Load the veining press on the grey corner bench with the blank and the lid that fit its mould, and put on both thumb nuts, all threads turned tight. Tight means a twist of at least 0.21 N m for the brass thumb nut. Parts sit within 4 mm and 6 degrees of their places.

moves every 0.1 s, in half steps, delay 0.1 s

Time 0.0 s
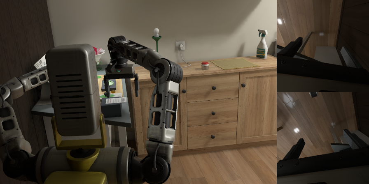C520 R475606527500600500401500513110e517568470 L407632556500600500401500513110e360590502

hold
E499510
E495535
E490569
E486597
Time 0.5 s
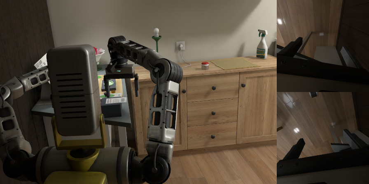C520 R475606527500600500401500513110e517568470 L407632556500600500401500513110e360590502

E484610
E485602
E489575
hold
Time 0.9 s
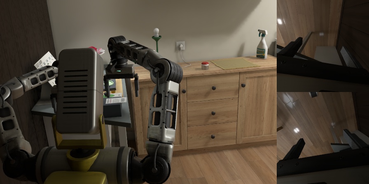C520 R475606527500600500401500513110e517568470 L407632556500600500401500513110e360590502

hold
hold
hold
hold
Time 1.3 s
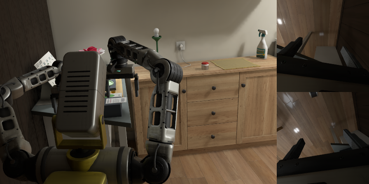C520 R475606527500600500401500513110e517568470 L407632556500600500401500513110e360590502

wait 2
R500496500 L500496500
R500486500e500486500 L500486500e500486500
R500474500e500470500 L500472500e500472500
R500460500e500460500 L500460500e500460500
R500450500e498458500 L500452500e502456500
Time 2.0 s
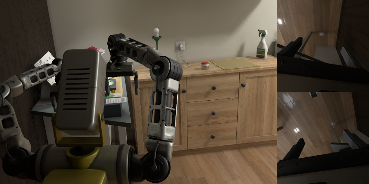C520 R475602527500600500401500513110e516563470 L407628556500600500401500513110e360585502

R500446500e496458501 L500448500e504454499
R500454500e498460500 L500452500e502458500
R500462500e502460500 L500462500e500460500
R500460500e500460500 L500460500e500460500
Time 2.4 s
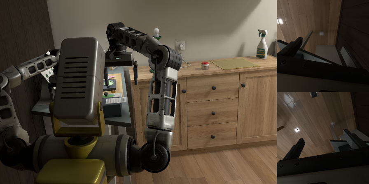C520 R475591527500600500401500513110e516554470 L407617556500600500401500513110e361576502

R500462500e500460500 L500462500e498460500
R500460500e500460500 L500460500e500460500
R500462500e502460500 L500462500e498460500
R500460500e502458500 L500460500e500460500
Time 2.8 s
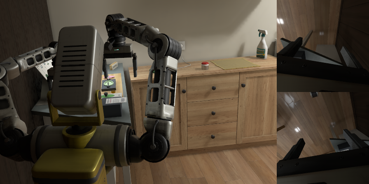C520 R475583527500600500401500513110e516545470 L407609556500600500401500513110e361567502

R500460500e500458500 L500460500e500458500
R500464500e502458500 L500464500e498460500
R500474500e504460499 L500472500e496464501
R500486500e504476499
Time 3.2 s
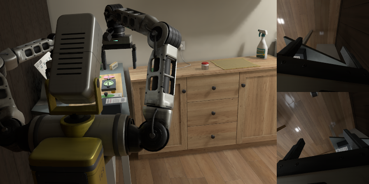C520 R475575527500600500401500513110e517536470 L407601556500600500401500513110e360558502

L500498500
hold
hold
hold
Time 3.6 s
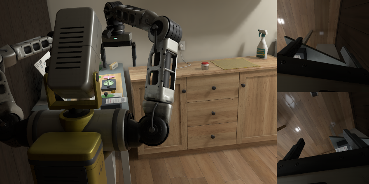C520 R475574527500600500401500513110e517535470 L407600556500600500401500513110e360558502

hold
B501500497
B504500491
B508500482
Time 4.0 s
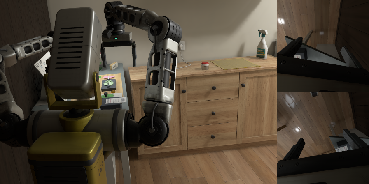C520 R476574527500600500401500514110e517535470 L408600557500600500401500514110e361558504

B513500474
L502500502 B516499467
R502500502 B519499460
B522499452
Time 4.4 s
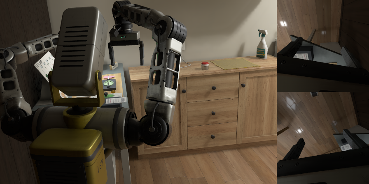C520 R486574530500600500403500524110e522535469 L422600566500600500403500524110e370557518

R502500500 B525499445
B528499440
L503500501 B531498435
B533498430
